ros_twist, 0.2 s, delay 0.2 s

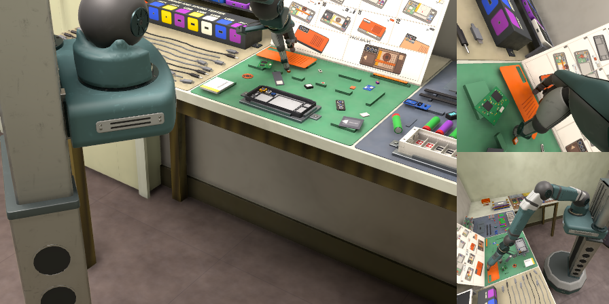R 580 476 22, 29 -2 -96, 52 84 14, 51, tips 15 2 125, 15 92 125, 7 43 74. Base. Camera -100 -1131 767, 26 82 -51, 95 -30 0

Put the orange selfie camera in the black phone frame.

twist: {linear: {x: 0.004, y: -0.034, z: 0.001}, angular: {x: 0.00, y: 0.00, z: -0.03}}
gripper: {position: 0.051}
thumb: {thumb_x: 0.000, thumb_y: 0.000, thumb_z: 0.000}
index: {index_x: 0.000, index_y: 0.000, index_z: 0.000}
middle: {middle_x: 0.000, middle_y: 0.000, middle_z: 0.000}
cmd_vel: {linear: {x: 0.000, y: 0.000}, angular: {z: 0.00}}
